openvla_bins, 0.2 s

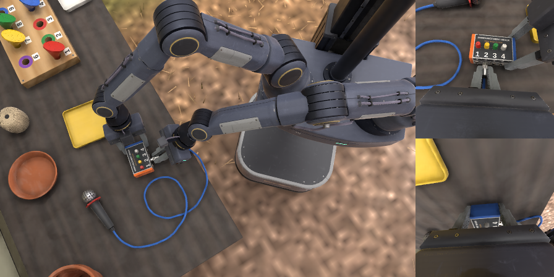R -230 24 1049, 14 55 82, 93 -35 7, 60. L -157 58 1035, -64 42 64, -36 -90 24, 11. Camera 1039, 0 -26 -97

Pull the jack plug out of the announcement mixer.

128 128 128 128 128 128 116 137 124 129 127 128 125 0
